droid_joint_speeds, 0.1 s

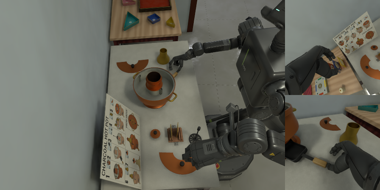R joints -26 33 11 111 30 -39 56, 361 -368 740, 33 46 -83, 78 -62 -4, 36, tips 15 21 124, 24 72 125, 6 72 125, -10 40 66, -21 39 60. L joints 10 109 17 107 103 -72 23, 397 422 1202, 0 -1 -100, -100 0 0, 36, tips 15 -21 124, 24 -72 126, 6 -73 125, -10 -40 65, -21 -39 59. Torso joints 305. Base. Camera 547 659 1932, 3 -57 -82, -100 3 -6

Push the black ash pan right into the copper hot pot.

[0.29, -0.14, -0.20, -0.02, -0.27, -0.19, 0.12, 0.63, 0.000, 0.000, 0.000, 0.000, 0.000, 0.000, 0.000, 0.000, 0.000, 0.000, 0.000, 0.000, 0.000, 0.000, 0.000, 0.00, 0.00, 0.00, 0.00, 0.00, 0.00, 0.00, 0.63, 0.000, 0.000, 0.000, 0.000, 0.000, 0.000, 0.000, 0.000, 0.000, 0.000, 0.000, 0.000, 0.000, 0.000, 0.000, -0.001, 0.000, 0.000, 0.00]
